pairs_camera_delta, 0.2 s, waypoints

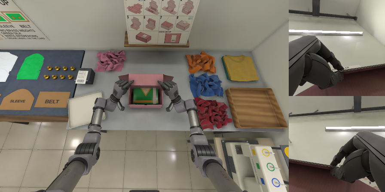R 97 -85 723, -70 -67 26, 0 -36 -93, 0, tips 14 42 124, 21 54 125, 5 45 62, -12 43 55, -28 40 50. L -80 -89 722, 72 -65 25, 0 36 93, 0, tips 15 -40 123, 21 -53 126, 5 -45 63, -12 -43 56, -28 -41 51. Base. Head 0 69. Camera 1654, 0 -36 -93

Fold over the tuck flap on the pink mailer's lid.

R: position x=+0 y=+3 z=-6 rotation rx=-4.0 ry=+0.0 rz=+0.0 thumb thumb_x=+0 thumb_y=-1 thumb_z=+0 index index_x=+0 index_y=+0 index_z=+0 ring ring_x=+0 ring_y=+0 ring_z=+0 little little_x=+0 little_y=+0 little_z=+0 | L: position x=+0 y=+3 z=-4 rotation rx=-4.0 ry=-0.3 rz=+0.1 index index_x=+0 index_y=-1 index_z=+0 middle middle_x=+0 middle_y=+0 middle_z=+0 ring ring_x=+0 ring_y=+0 ring_z=+0 little little_x=+0 little_y=+0 little_z=+0 | base forward=+0 left=+0 turn_left=+0.0 | head pan=-0.1 tilt=+0.0
